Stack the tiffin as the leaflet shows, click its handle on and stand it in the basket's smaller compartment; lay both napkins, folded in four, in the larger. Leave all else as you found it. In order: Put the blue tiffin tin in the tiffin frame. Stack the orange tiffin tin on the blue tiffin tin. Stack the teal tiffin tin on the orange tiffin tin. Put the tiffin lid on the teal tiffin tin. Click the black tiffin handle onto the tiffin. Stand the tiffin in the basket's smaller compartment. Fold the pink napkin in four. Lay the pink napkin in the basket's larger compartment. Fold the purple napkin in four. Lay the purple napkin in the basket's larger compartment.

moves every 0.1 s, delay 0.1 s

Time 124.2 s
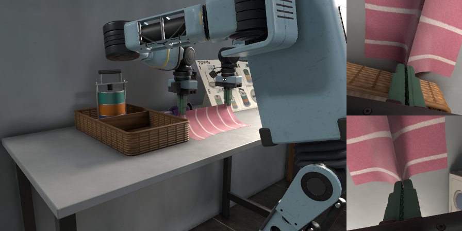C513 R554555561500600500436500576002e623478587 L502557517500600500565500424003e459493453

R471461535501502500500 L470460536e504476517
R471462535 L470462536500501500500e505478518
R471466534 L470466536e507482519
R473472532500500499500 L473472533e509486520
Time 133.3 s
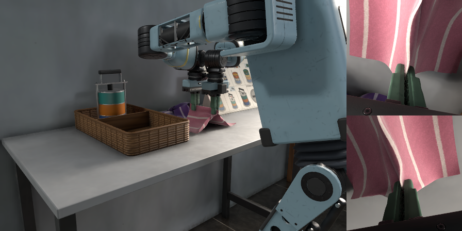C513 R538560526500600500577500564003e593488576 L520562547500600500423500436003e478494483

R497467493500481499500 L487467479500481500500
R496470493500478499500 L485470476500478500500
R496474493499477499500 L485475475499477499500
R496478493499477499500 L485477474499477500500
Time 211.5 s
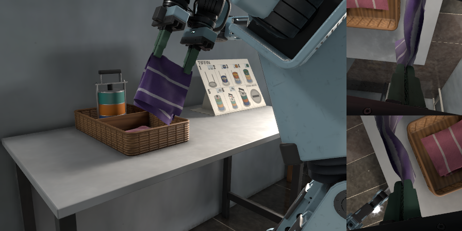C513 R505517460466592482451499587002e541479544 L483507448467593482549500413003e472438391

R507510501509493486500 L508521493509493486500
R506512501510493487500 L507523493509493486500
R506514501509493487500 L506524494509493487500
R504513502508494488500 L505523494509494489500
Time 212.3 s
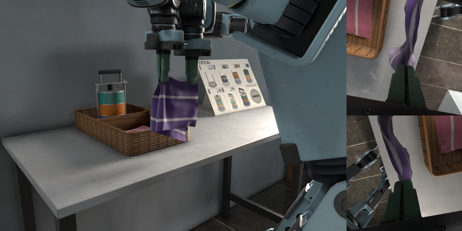C513 R509525460499600500437499578002e534478533 L488523443500600500563500422003e465455371

hold
hold
hold
R500501500500500499500
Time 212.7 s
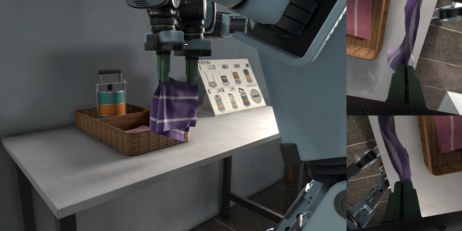C513 R509525461499600500437499578002e534478533 L488523444500600500563500422003e465455371

hold
R500500500
hold
hold
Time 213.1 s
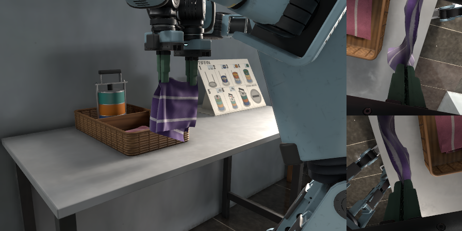C513 R509525461500600500437500578002e534478533 L488523444500600500563500422003e465455371

hold
hold
hold
hold
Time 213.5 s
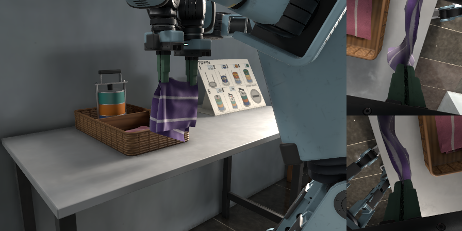C513 R509525461500600500437500578002e534478533 L488523444500600500563500422003e465455371

L500500500500500500527
hold
hold
hold
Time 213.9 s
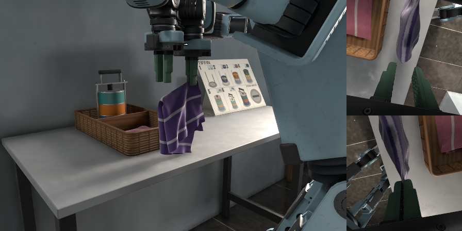C513 R509525461500600500437500578002e534478533 L488523444500600500563500422030e465455371

hold
hold
hold
R501497502500502500500 L498498499
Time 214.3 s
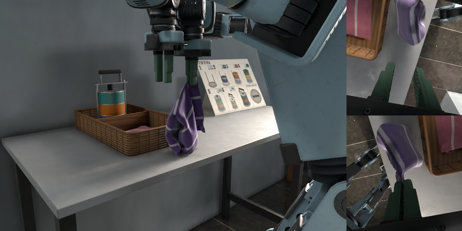C513 R509525461500600500437500578002e534478533 L488523444500600500563500422030e465455371

R501491504500504500500 L496496499
R502478510500509500500 L492492497
R504465517500514500500 L488488496
R506454524500519500500e515468518 L485485495
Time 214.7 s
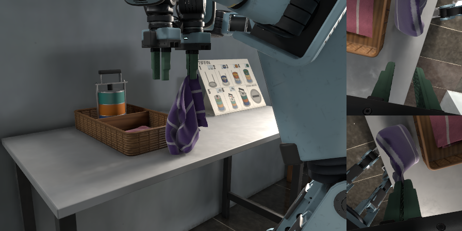C513 R510519464500600500445500584002e535475534 L485520443500600500563500422030e466455370

R506448528500523500500e522454520 L484484495
R505445529500525500500e525454519 L484484496
R504447530500526500500e529455517 L485484497501499500506
R499454533500527499500e529462515 L490487504504495499500
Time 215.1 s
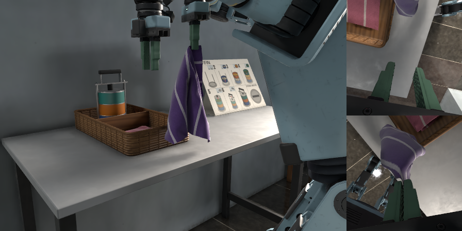C513 R512496475500600500476500597002e544459543 L478514441500600500563500422030e467454365

R493460536501530500500e526470512 L496488513508491498500
R489467539501532500500e523477510 L502491524511487497500e501497501
R486471540501533500500e524476507 L506493532515483497500e500497503
R485472540501533500500e521478504 L508493535517481497500
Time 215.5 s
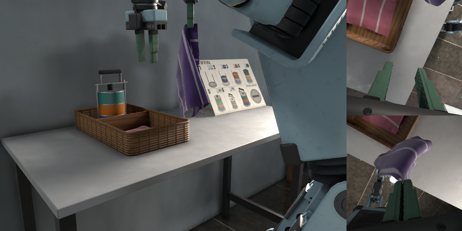C513 R510480491501600500521500598002e556445548 L477509448502599513574507434036e467453364

R484476539501533500500e515485502 L509494535517480496500
R481480534501529501500e509486497 L508493536517480495500
R478486530501525501500e505486493 L508493536518481495500
R476491525501520500500e497491490 L508492536518481496500
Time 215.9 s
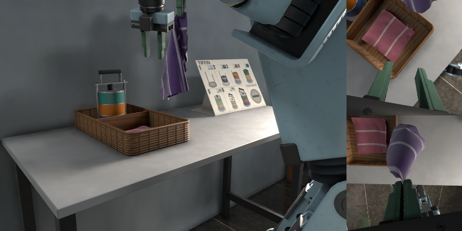C513 R501470508501600500566500575002e563436548 L482506465501591541592515465036e467452367

R474495521501517500500e491498490 L507492536517480497500
R472498519501516501500e488501489 L506493536517480496500
R471499519500516501500 L506492535518480496500
R473499519500515500500 L506492534518480496500
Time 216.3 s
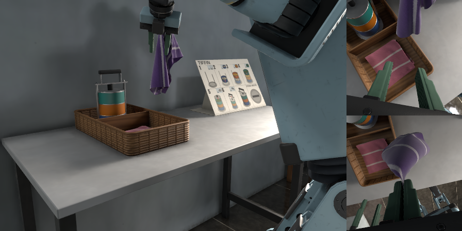C513 R489468517501600500582499557002e558436543 L485502481490579561599514498036e466451374

R475497517501514501500 L506490534518481497500
R481498513501511501500 L506492532517481496500
R487500509501507501500 L506492530516482496500
R493500505501504500500 L504493524513486497500
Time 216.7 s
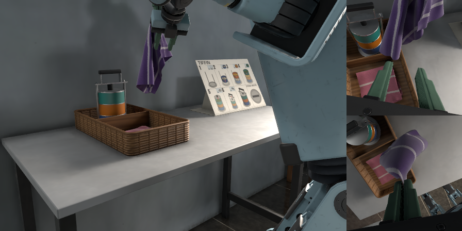C513 R481467523501600500590500543002e553437538 L487499493478565573597506524036e465451383

L503495517509490498500
L501498508505495499500
hold
hold
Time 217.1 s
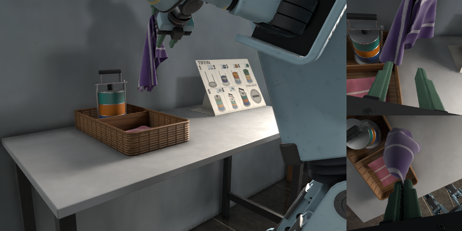C513 R480467524501600500591499541002e551438537 L489497499470558576593500536036e465454392

hold
hold
hold
hold
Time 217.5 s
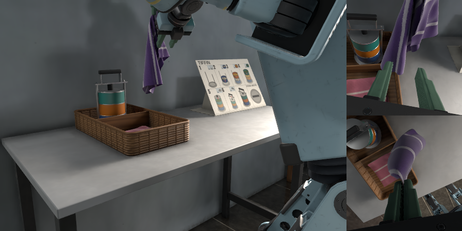C513 R480467524501600500591499541002e551438537 L489497499470558576593500536036e464454392

B500500499
B502498492
B506493477
B511488459
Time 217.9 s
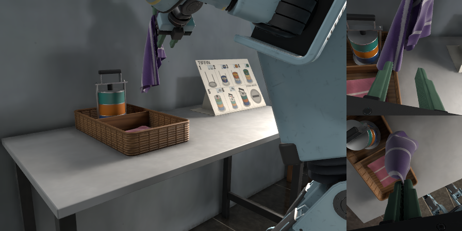C513 R482467526501600501592499540002e552438538 L489497500472557577594500534036e464454393

B515484445
B517482437
B517481435
L501499499 B515482438
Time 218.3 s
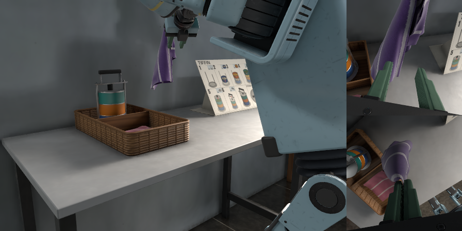C513 R499468555501600500598499521002e572438553 L502497529487558581599500516036e457454429

B513485447
B510489461
B505494478
hold
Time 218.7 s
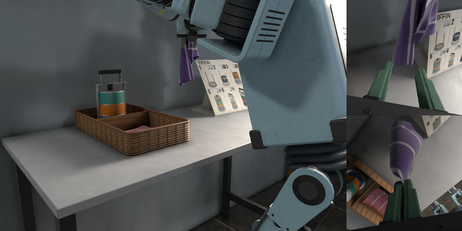C513 R513468571501600500600499510002e584438560 L513497545496558582600501504036e456454449

hold
hold
R500500501
hold
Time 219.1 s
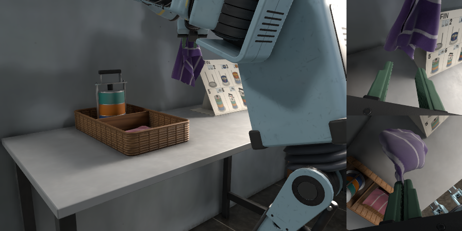C513 R514467570501600500600499509002e585438560 L513497544497558582600500504036e456454451

hold
hold
hold
hold
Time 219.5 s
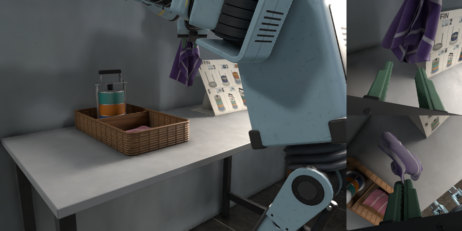C513 R514467570501600500600499509002e585438560 L513497544497558582600500504036e456454451

hold
hold
hold
hold
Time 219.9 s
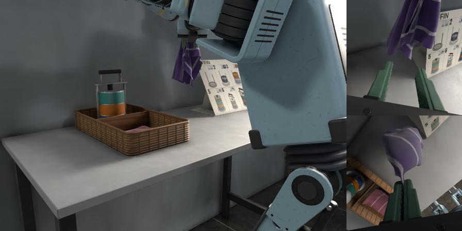C513 R514467571501600500600499509002e585438560 L514497544497558582600500504036e456454451

hold
hold
hold
hold
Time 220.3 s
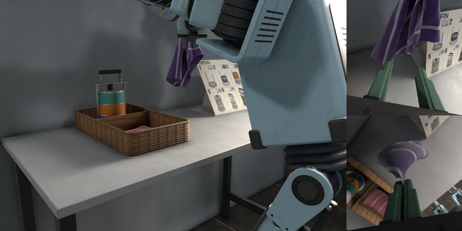C513 R514467571501600500600499509002e585438560 L514497544497558582600500504036e456454451

hold
hold
hold
hold
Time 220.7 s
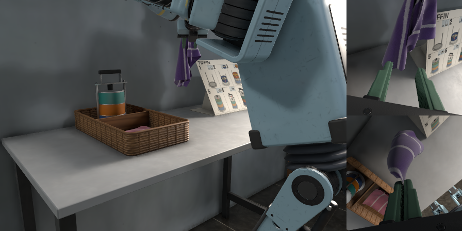C513 R514467571501600500600499509002e585438560 L514497544497558582600500504036e456454451

hold
hold
hold
hold
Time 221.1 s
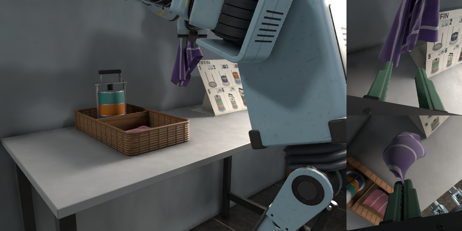C513 R514467571501600500600499509002e585438560 L514497544497558582600500504036e456454451

hold
hold
hold
hold
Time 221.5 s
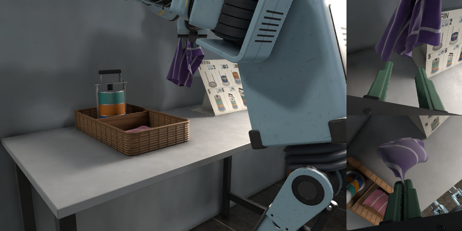C513 R514467571501600500600499509002e585438560 L514497544497558582600500504036e456454451

hold
hold
hold
hold
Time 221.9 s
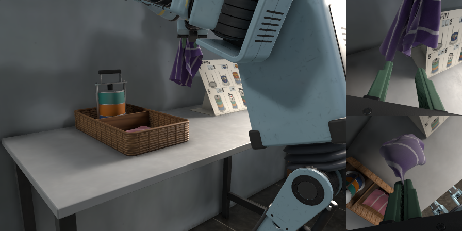C513 R514467571501600500600499509002e585438560 L514497544497558582600500504036e456454451

hold
hold
hold
hold
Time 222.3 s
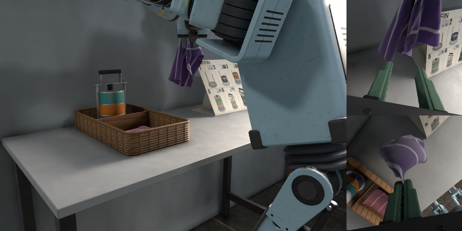C513 R514467571501600500600499509002e585438560 L514497544497558582600500504036e456454451

hold
hold
hold
hold
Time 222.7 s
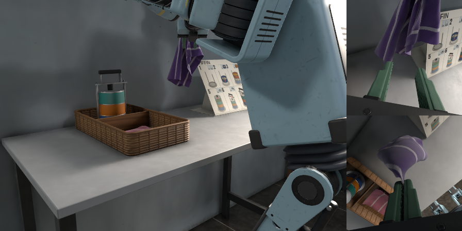C513 R514467571501600500600499509002e585438560 L514497544497558582600500504036e456454451

hold
hold
hold
hold
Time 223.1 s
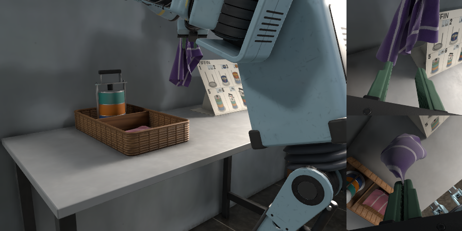C513 R514467571501600500600499509002e585438560 L514497544497558582600500504036e456454451

hold
hold
hold
hold
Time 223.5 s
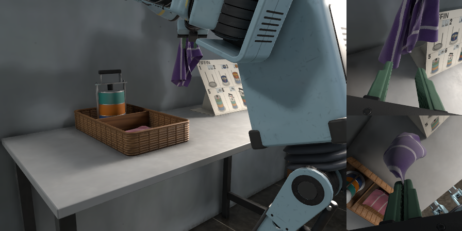C513 R514467571501600500600499509002e585438560 L514497544497558582600500504036e456454451

hold
hold
hold
hold
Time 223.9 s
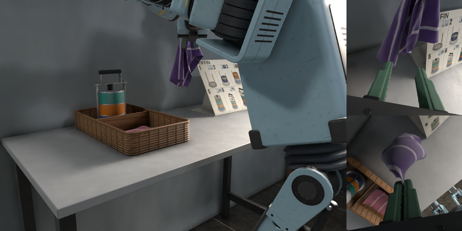C513 R514467571501600500600499509002e585438560 L514497544497558582600500504036e456454451

hold
hold
hold
hold
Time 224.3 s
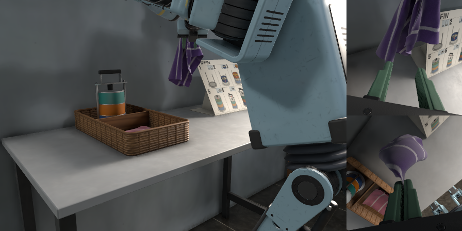C513 R514467571501600500600499509002e585438560 L514497544497558582600500504036e456454451

hold
hold
hold
hold
